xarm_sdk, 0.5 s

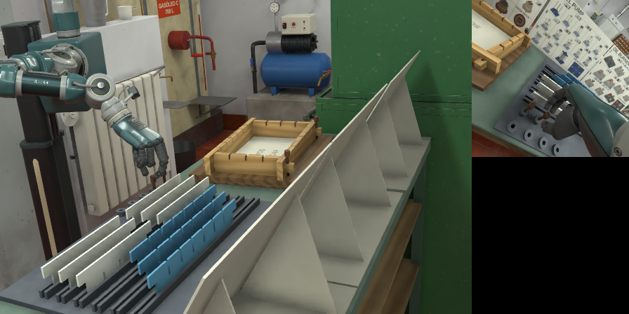R 372 -433 91, 1 0 -100, 93 -37 1, 22, tips 15 28 125, 24 65 126, 6 65 126, -10 40 66, -21 39 60. Base. Camera 719 -1637 551, -11 94 -34, 99 9 -7
arm.set_servo_cartesian([371.8, -433.1, 91.3, 179.3, -0.2, 68.5])
arm.set_gripper_position(198)
arm.move_thumb(15.1, 27.9, 124.5)
arm.move_index(24.0, 65.5, 125.8)
arm.move_middle(5.9, 65.0, 125.7)
arm.move_ring(-10.0, 40.2, 66.1)
arm.move_little(-21.2, 38.7, 59.8)
base.move(0.0, 0.0, 0.0)

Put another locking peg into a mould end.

arm.set_servo_cartesian([371.8, -433.1, 78.5, 179.0, -0.1, 68.2])
arm.set_gripper_position(163)
arm.move_thumb(15.1, 30.9, 124.5)
arm.move_index(24.0, 61.5, 125.8)
arm.move_middle(5.9, 61.0, 125.7)
arm.move_ring(-10.0, 40.3, 65.8)
arm.move_little(-20.9, 38.6, 59.8)
